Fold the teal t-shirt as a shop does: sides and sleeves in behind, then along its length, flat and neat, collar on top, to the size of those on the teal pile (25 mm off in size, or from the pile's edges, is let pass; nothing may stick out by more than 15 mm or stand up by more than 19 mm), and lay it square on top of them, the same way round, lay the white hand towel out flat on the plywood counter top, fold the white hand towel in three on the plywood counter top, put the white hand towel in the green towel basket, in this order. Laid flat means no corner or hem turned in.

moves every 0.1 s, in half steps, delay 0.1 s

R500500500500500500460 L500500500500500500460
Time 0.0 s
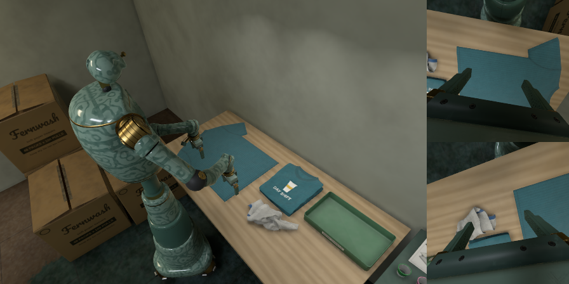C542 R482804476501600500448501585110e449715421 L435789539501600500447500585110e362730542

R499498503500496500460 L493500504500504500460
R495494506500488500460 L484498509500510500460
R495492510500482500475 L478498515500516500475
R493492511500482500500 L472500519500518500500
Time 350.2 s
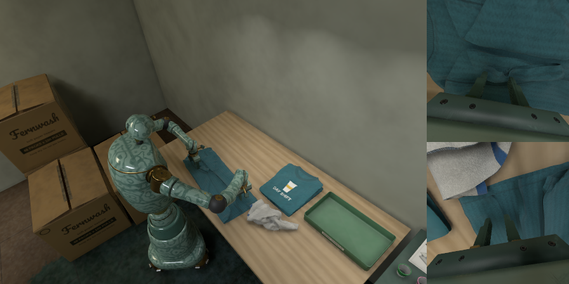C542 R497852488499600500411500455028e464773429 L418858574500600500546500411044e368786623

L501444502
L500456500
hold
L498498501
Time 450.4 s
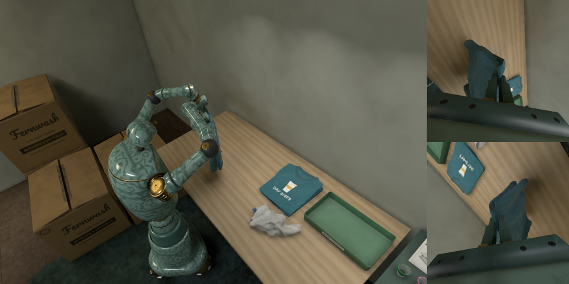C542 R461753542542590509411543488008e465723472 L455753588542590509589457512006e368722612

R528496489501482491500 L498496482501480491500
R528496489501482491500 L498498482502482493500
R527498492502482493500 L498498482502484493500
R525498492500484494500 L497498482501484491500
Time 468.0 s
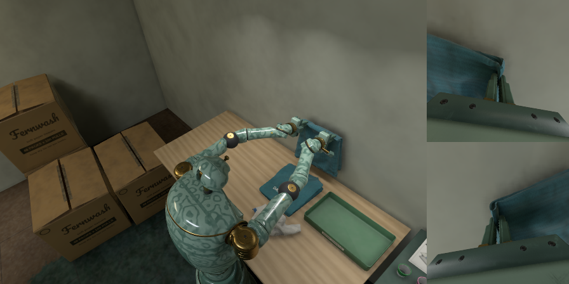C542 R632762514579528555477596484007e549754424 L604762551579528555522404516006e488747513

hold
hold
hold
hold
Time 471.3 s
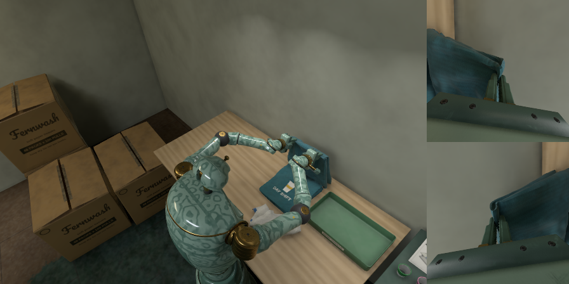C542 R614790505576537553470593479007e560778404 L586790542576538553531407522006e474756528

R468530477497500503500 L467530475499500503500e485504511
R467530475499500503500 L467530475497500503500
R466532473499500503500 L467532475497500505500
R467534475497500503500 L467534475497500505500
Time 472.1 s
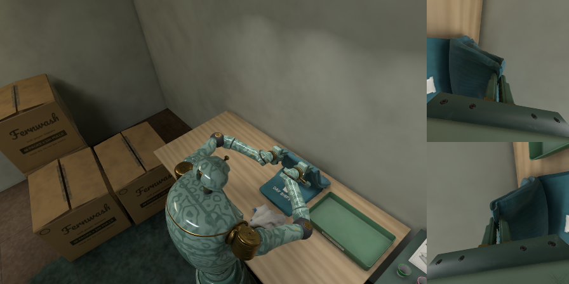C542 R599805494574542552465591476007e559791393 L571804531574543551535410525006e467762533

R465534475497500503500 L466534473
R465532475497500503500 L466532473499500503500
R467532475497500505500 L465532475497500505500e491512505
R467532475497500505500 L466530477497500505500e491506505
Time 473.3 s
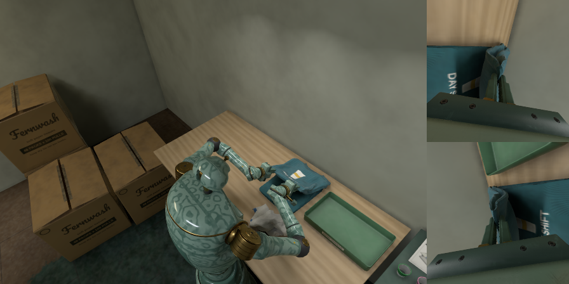C542 R577825478569554548456584469007e554804381 L550825515569554548545416531006e460773534

R475524480495500506500e492512488 L473524479497500505500
R475524480495500506500 L473524481497500505500
R476522482495500506500 L476522482495500506500
R476522482495500506500 L478522482495500506500e499506498
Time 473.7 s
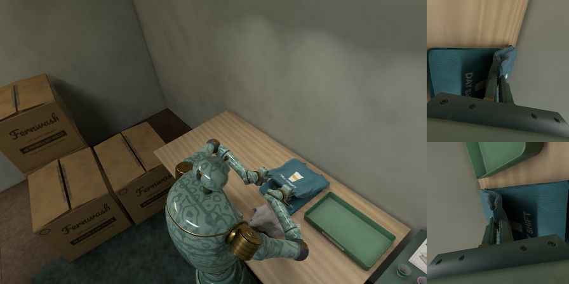C542 R572831474567558547452581467007e552807378 L544831511567558546548419533006e459776534

R478522482497500505500 L478520482497500505500
R480520483497500505500 L478520484497500505500
R481518485497500505500 L481520485497500505500
R481518487497500503500 L481518487497500505500
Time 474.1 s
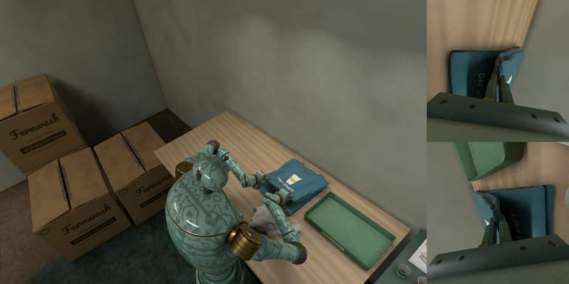C542 R567836470564562545449579465007e550809376 L539836507564562545551422535006e459778534

R481518487497500503500 L483516486497500503500
R484514488497500505500 L483516486497500503500
R486514490497500505500 L484514488497500503500
R486514490497500503500 L487512491497500503500
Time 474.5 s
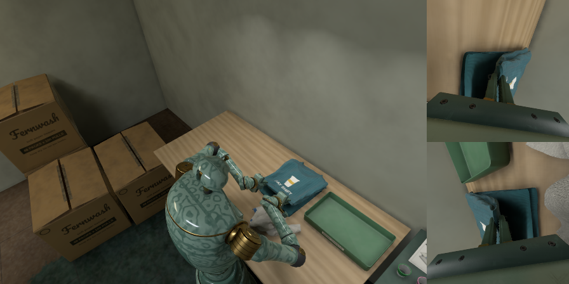C542 R564840468563564544447577463007e548811374 L536839505563565544553424537006e458780533

L492508494499500503500
hold
hold
L500498500
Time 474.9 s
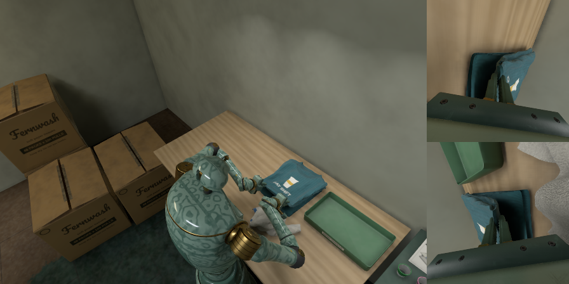C542 R562841467562565543446576462007e548812374 L534841504562566543554425538006e458781533

hold
hold
hold
hold
hold
R497500499
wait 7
R497506497 L495506497
R494514495 L492514496
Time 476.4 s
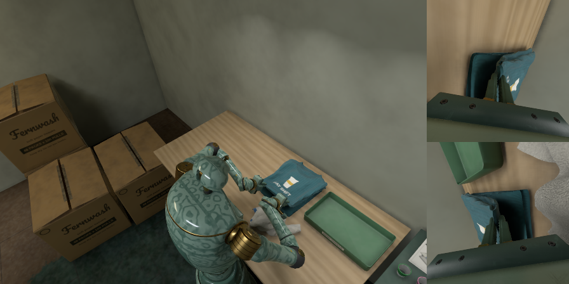C542 R562842467562565543446576463007e548812374 L534841504562566543554425538006e458781533

R494518494 L492518494
R494518494 L494516494
Le505502496
R497502499 L497502499
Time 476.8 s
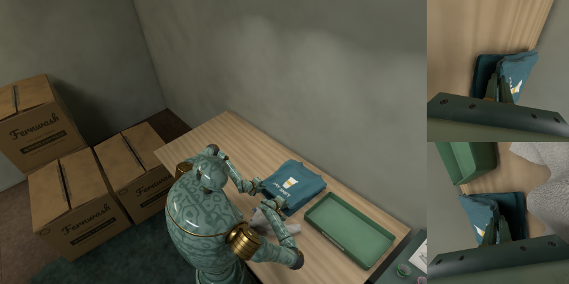C542 R561845466562565543446576462007e547813373 L533845503562566543554425538006e458783532

hold
hold
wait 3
R500500500500500500516 L499498498502500499518
hold
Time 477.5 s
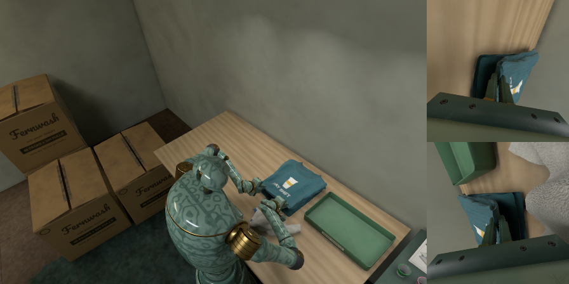C542 R561845466562565543446576463007e547813373 L533845503562566543554425537007e458783532

R497498499
hold
hold
hold
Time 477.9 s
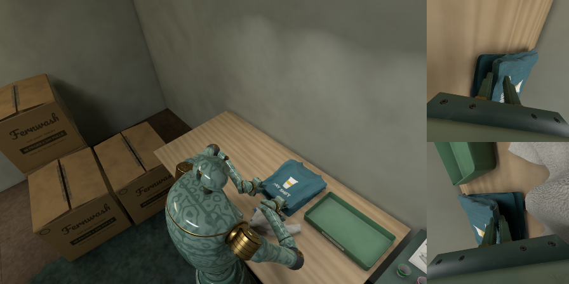C542 R561845466562565543446576463015e547813373 L533845503562565543554424537024e458783532

hold
hold
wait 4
R500498500e509490501
Re528472508
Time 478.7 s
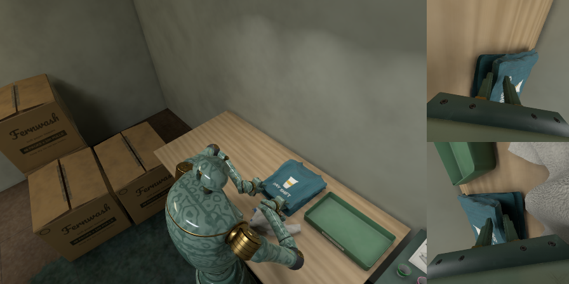C542 R561845466562566543446576462023e547812373 L533845503562565544554424537024e458783532

Re542456514
Re546448519
Re544444522
Re539444526
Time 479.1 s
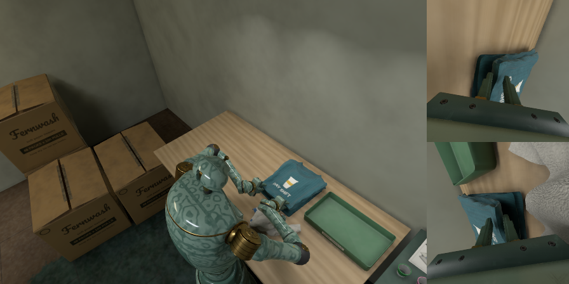C542 R561845466562565543447576463023e557802377 L533845503562565544554424537024e458783532

Re535442527
R494498495e522462518 L495498497
R489498491e508488504 L487496491498500501500
R484494488499500503500 L481494487
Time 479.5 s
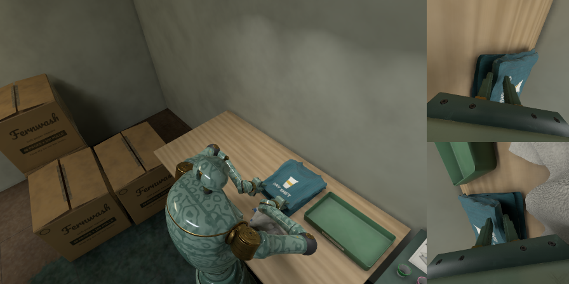C542 R560845465562565543446576463023e561794380 L532845502562565543554424537024e457783532

R479490486 L479492486
R476488484 L476490484498500501500
R476484482498500501500 L476484482
R473476481495500504500 L473476481497500505500e497492503
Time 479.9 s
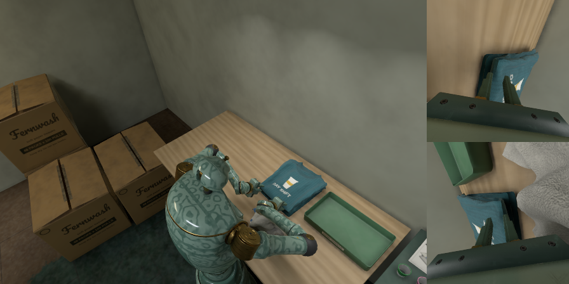C542 R556843462561566543446575462023e561795379 L527843499562566542554425538024e455784533

R470468478494500508500 L470468478494500508500e500484506
R468454477493500511500 L468454477493498511500
R465444475491500513500 L465442475491498513500
R468444477490500514500e507484508 L468444478490500516500
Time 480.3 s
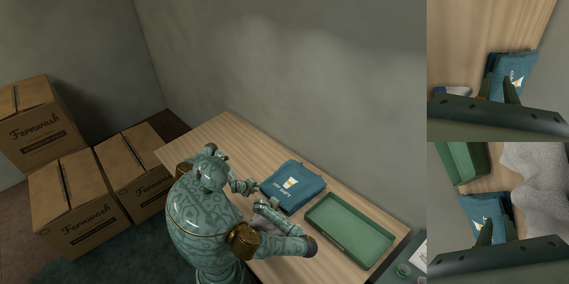C542 R549835457556572540441569459023e561795378 L520834494557572539559431542024e455780535

R476452476490500514500e516468510 L472452484488500516500
R486460469490500514500e521460500 L477460488489500518500
R495464458488502516500 L478466490487500519500
R506466444488502516500 L478468490487498519500
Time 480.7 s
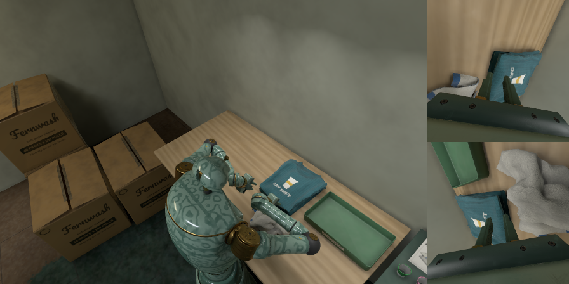C542 R544825450548581534434559453023e565787377 L514824490547582532567443547024e455772537

R513470433488500516500 L479470494489498518500
R523472424490500516500 L480472496489500518500
R531474417490502514500 L480474498487500519500
R536478413490502514500 L484478501488500516500
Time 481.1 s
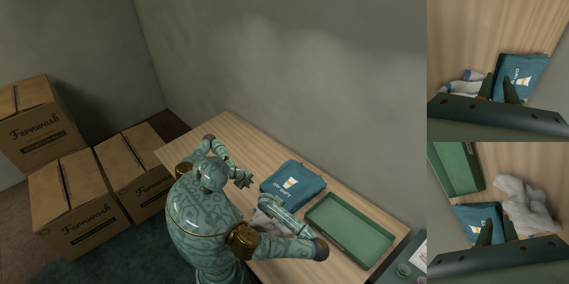C542 R548818435538588528428547450023e569779360 L510818489535590524574457552024e454765539

R528488441492500509500 L484482503490500516500
R514496477 L490490501493500511500
L497496503
hold
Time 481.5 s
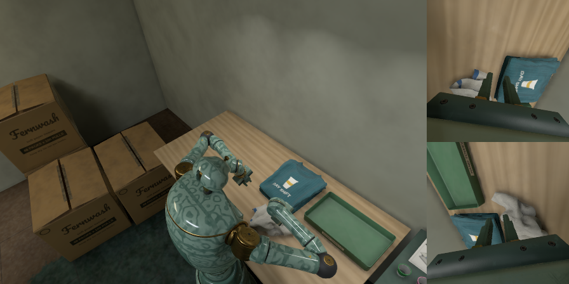C542 R552816425534591524425541448023e568775350 L507815489527595518577467554024e452762540

hold
R505498494499500503500 L514506485499500503520
R511496495 L530514470496500508500
R519494492497500503500 L540520460494500508500
